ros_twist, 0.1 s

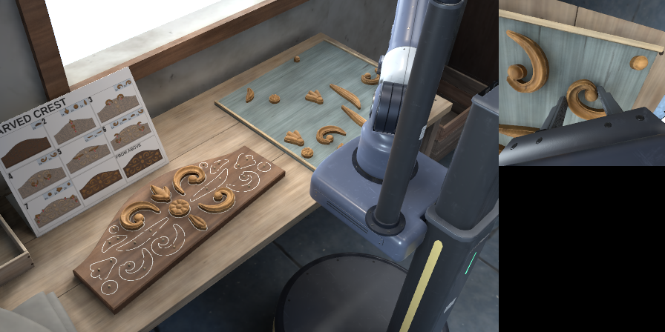R 338 -430 24, 0 0 -100, -87 -50 0, 59. Base. Camera -441 917 1136, 53 -48 -70, -67 -74 0

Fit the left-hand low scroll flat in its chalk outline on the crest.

twist: {linear: {x: 0.000, y: 0.000, z: 0.000}, angular: {x: 0.00, y: 0.00, z: 0.00}}
gripper: {position: 0.022}
cmd_vel: {linear: {x: 0.000, y: 0.000}, angular: {z: 0.00}}
